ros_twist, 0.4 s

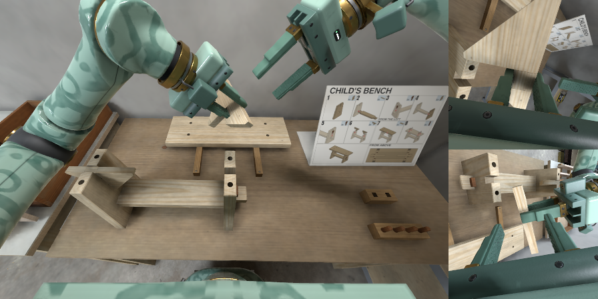R 440 -85 1166, -18 68 -71, -18 68 71, 61. L 438 -20 1108, 20 -68 -71, 18 -68 71, 28. Base. Head 0 52. Camera 157 0 1328, 61 0 -79, 0 -100 0

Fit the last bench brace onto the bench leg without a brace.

right_twist: {linear: {x: -0.032, y: 0.017, z: -0.021}, angular: {x: -0.02, y: -0.02, z: 0.02}}
right_gripper: {position: 0.055}
left_twist: {linear: {x: 0.000, y: 0.000, z: 0.000}, angular: {x: 0.00, y: 0.00, z: 0.00}}
left_gripper: {position: 0.018}
cmd_vel: {linear: {x: 0.000, y: 0.000}, angular: {z: 0.000}}
head: {pan: 0.00, tilt: 0.00}
